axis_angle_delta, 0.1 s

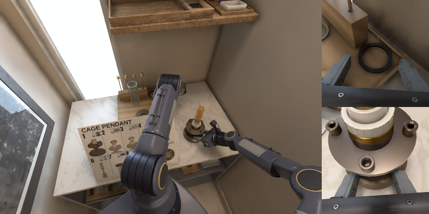R 452 286 767, -8 71 -70, 99 11 0, 50. L 449 707 776, -28 76 -59, 94 34 0, 78. Base. Head 54 50. Camera 18 64 1540, 38 52 -77, 81 -59 0

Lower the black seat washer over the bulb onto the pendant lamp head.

right position: -0.1 -0.1 -0.8; rotation: -0.97 -0.06 0.25 0.8; gripper: 5.0
left position: -0.6 1.7 -1.3
base: 0.0 0.0 0.0
head: -0.2 0.0
